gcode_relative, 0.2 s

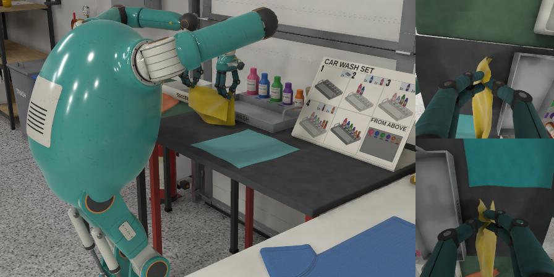R 475 -14 934, 3 0 -100, -100 -5 -3, 0, tips 0 -8 144, 12 7 146, -12 7 145. L 464 189 935, 4 0 -100, 100 6 4, 0, tips 0 9 144, 12 -9 145, -12 -6 145. Base. Camera -768 -1503 1468, 57 74 -34, 79 -61 -1

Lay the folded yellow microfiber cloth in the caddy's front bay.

T1 G91 G1 X35.5 Y-14.5 Z10.8 A0.5 B-4.2 C-1.4 S0.0
T2 G91 G1 X37.5 Y-13.0 Z9.9 A0.4 B-3.4 C-1.4 S0.0
